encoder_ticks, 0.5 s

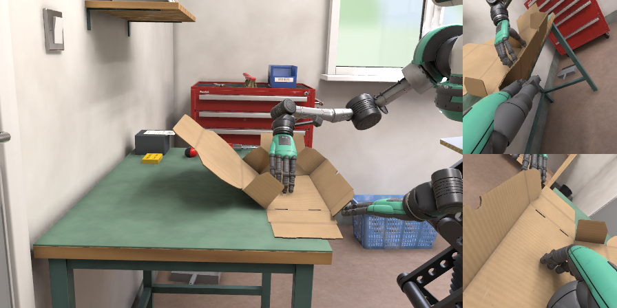R joints 53 21 -47 76 75 -75 -58, 526 -21 795, 2 3 -100, -1 100 3, 96, tips 15 -10 122, 21 106 124, 4 107 125, -13 107 122, -28 105 102. L joints -28 44 19 115 95 -60 -71, 341 290 761, 13 -22 -97, -49 84 -25, 30, tips 56 -104 74, 27 -144 97, 4 -154 102, -17 -144 98, -40 -123 85. Torso joints 234. Base. Camera 624 1189 1152, 5 -97 -22, -100 -6 2
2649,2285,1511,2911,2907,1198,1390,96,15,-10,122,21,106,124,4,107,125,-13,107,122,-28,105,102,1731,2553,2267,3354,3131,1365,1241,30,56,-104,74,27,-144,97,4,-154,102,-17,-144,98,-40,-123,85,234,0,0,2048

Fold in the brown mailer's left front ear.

2648,2283,1509,2902,2908,1199,1383,86,14,-7,123,21,106,124,4,103,126,-13,107,122,-28,105,102,2107,2666,1997,3263,3133,1242,1302,29,56,-104,74,26,-144,97,4,-153,102,-17,-145,97,-40,-123,85,234,0,0,2048
